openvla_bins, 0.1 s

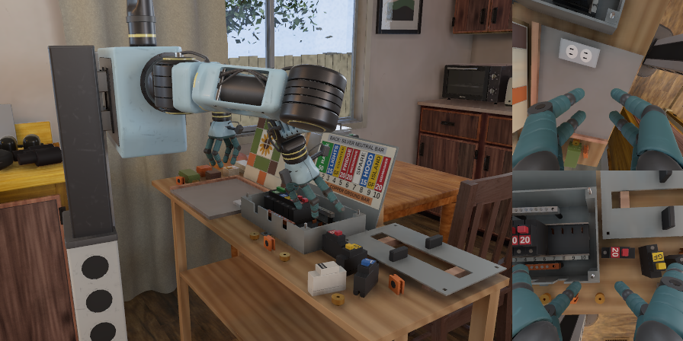R 137 84 1104, 32 85 43, 49 24 -84, 112, tips 19 -92 115, 19 92 115, -19 33 131, -19 -33 131. L -107 -30 1451, 2 97 26, -70 20 -69, 35, tips 19 25 131, 19 -26 131, -19 -25 131, -19 25 131. Base. Camera 497, -2 -96 -26

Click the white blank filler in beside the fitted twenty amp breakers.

129 133 112 129 166 141 255 128 128 128 128 128 128 128 128 128 128 128 128 128 128 128 128 128 128 80 128 128 128 128 128 128 128 128 128 128 128 128 128 128 128
